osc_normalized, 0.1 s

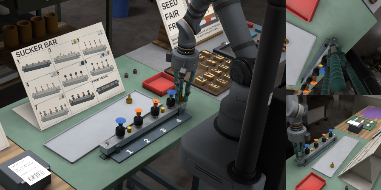R 439 -222 66, -1 0 -100, -23 -97 0, 24. Camera -468 1064 1046, 55 -64 -53, -74 -67 5

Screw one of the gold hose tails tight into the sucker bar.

[0.000, 0.000, 0.000, 0.001, -0.001, -0.329, 0.76]
